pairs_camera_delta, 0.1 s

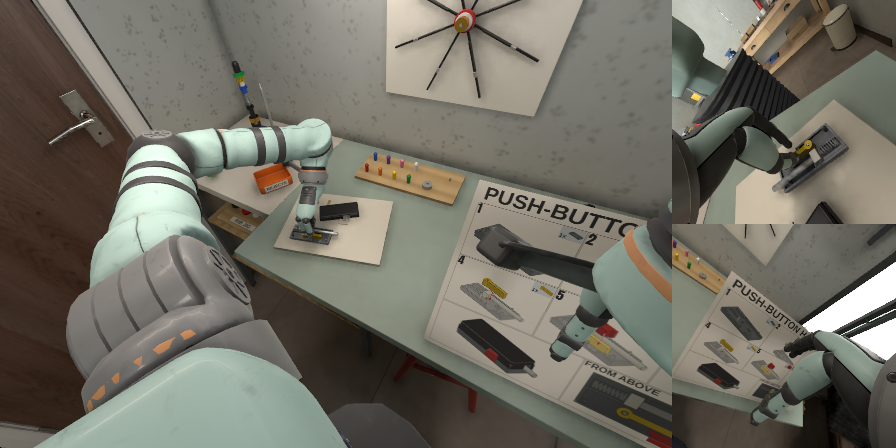R 224 77 261, 11 65 75, 77 -53 35, 81, tips 13 -10 103, 18 89 104, 3 90 105. L -59 14 692, 11 66 74, 21 -75 63, 3, tips 13 -28 104, 13 -51 106, 6 -36 59. Camera 566, -11 -65 -75

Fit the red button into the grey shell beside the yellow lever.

R: position x=+0 y=+0 z=+0 rotation rx=+0.1 ry=+0.0 rz=+0.0 | L: position x=+0 y=+0 z=+0 rotation rx=+0.1 ry=-0.1 rz=+0.0 grip=+1 thumb thumb_x=+0 thumb_y=+0 thumb_z=+0 index index_x=+0 index_y=+0 index_z=+0 middle middle_x=+0 middle_y=+0 middle_z=+1
